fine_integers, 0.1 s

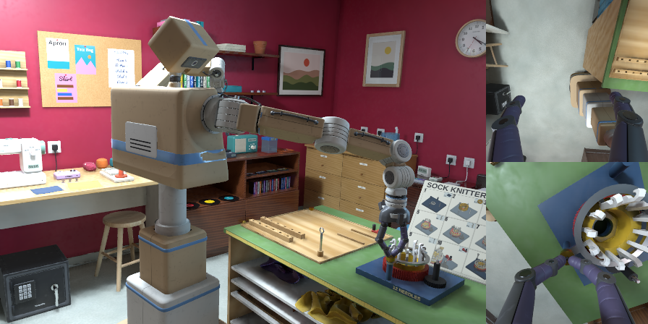R 347 -654 892, 0 0 -100, 79 -61 0, 3, tips 0 -10 146, 0 10 146. L 454 280 1163, 0 0 -100, 0 -100 0, 126, tips 0 75 146, 0 -74 147. Base. Camera -794 -1138 1380, 70 69 -19, 71 -71 2
34667,-65357,89170,28150,13917,10,252,0,-959,14552,0,953,14628,45430,27998,116296,-31400,-4,49,12610,0,7456,14602,0,-7407,14654,0,0,0

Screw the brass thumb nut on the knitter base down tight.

34568,-65348,88915,30784,6286,-2,735,0,-1229,14706,0,1122,14725,45376,27944,116341,-31394,-2,53,12610,0,7456,14602,0,-7407,14654,11,-4,-2
